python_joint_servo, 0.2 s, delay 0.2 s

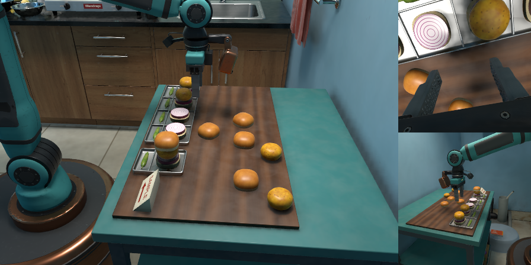R joints -8 -3 110 0 73 8, 606 81 100, 0 0 -100, 0 100 0, 66. Base. Camera 712 -794 518, -10 83 -55, 99 11 -1
arm.servo_j([-0.146, -0.060, 1.916, 0.002, 1.281, 0.148])
arm.gripper.move(0.066)
base.move(0.000, 0.000, 0.000)

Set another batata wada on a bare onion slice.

arm.servo_j([0.014, 0.085, 1.756, -0.002, 1.295, -0.010])
